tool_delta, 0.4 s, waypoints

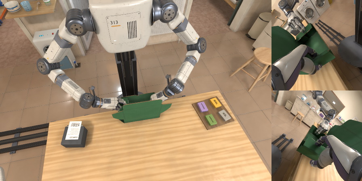R -146 889 483, 35 94 5, 93 -35 14, 63, tips 15 11 124, 24 86 125, 7 90 125, -10 41 66, -21 40 59. L 104 922 519, 0 100 -2, 99 0 14, 14, tips 16 -30 125, 24 -59 125, 6 -59 124, -10 -43 52, -22 -42 51. Base. Camera 1762, -3 82 56, 100 4 0

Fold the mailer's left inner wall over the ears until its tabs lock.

R499500516501501500486t500500500i499495501m499487500r500500500l500500500 L503509515500504499497t501497500i500500500m500500500r500500502l500500500 B500499500
